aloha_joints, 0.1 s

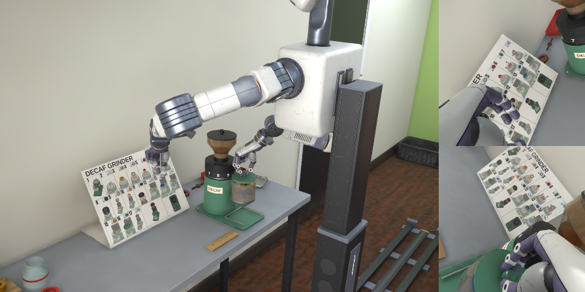R joints -11 16 -38 126 1 -70 7, 327 -25 214, 0 0 -100, 81 58 0, 9, tips 15 35 124, 24 57 126, 7 60 125, -10 42 56, -22 42 51. L joints 52 81 -81 117 67 -30 7, 442 318 292, 0 0 -100, -82 58 0, 29, tips 15 -24 124, 24 -69 125, 6 -69 125, -10 -40 66, -22 -39 60. Torso joints 921. Base. Camera -642 1353 961, 58 -73 -36, -77 -63 3
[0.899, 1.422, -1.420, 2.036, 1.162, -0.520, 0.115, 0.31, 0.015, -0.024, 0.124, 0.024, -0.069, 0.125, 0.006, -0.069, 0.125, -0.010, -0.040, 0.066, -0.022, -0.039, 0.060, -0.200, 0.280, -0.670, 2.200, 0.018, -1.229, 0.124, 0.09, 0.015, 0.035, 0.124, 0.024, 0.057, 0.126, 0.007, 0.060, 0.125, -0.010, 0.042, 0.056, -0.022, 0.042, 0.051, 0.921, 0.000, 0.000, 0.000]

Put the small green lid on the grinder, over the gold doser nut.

[0.899, 1.422, -1.420, 2.036, 1.162, -0.519, 0.115, 0.31, 0.015, -0.024, 0.124, 0.024, -0.069, 0.125, 0.006, -0.070, 0.125, -0.010, -0.040, 0.066, -0.021, -0.039, 0.060, -0.204, 0.283, -0.676, 2.187, 0.011, -1.205, 0.120, 0.00, 0.018, 0.053, 0.117, 0.022, 0.047, 0.122, 0.006, 0.052, 0.121, -0.011, 0.042, 0.056, -0.022, 0.042, 0.051, 0.921, 0.000, 0.000, 0.000]
